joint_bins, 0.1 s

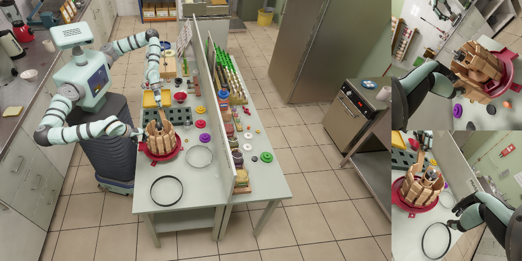R joints 61 88 -48 98 130 -71 -2, 490 -340 342, 1 0 -100, 71 71 1, 19, tips 12 24 104, 17 55 105, 3 55 105. L joints 104 52 -105 115 60 -30 61, 457 11 257, 16 -8 -98, -51 85 -15, 6, tips 12 -29 105, 17 -46 106, 3 -48 105. Torso joints 322. Base. Camera 937 -976 1221, -16 65 -74, 97 24 0

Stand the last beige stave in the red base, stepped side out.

126 127 127 128 126 130 127 59 128 128 128 128 128 128 128 128 128 125 120 127 123 120 139 121 0 128 128 128 128 128 128 128 128 128 132 128 128 128
